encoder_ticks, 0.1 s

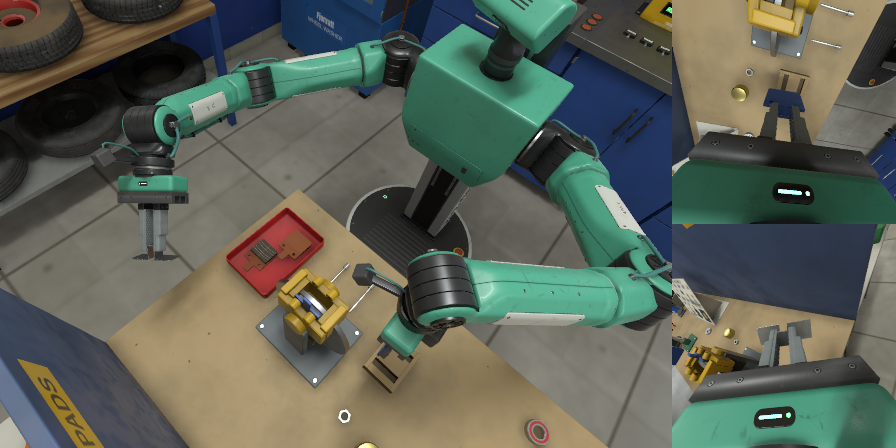R joints 83 34 -53 64 -91 62 -1, 856 -219 293, 60 59 -54, 52 -80 -29, 14. L joints 112 30 -92 72 -75 105 -44, 679 200 299, 0 0 -100, -100 -5 0, 17. Torso joints 501. Base. Camera 902 182 909, -43 -28 -86, -66 74 9
2996,2431,1441,2776,1008,2756,2037,14,3319,2388,1007,2865,1196,3238,1552,17,501,0,0,2048

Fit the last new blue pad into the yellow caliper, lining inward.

2995,2431,1441,2777,1008,2756,2036,0,3352,2355,990,2825,1222,3249,1314,0,502,0,0,2048
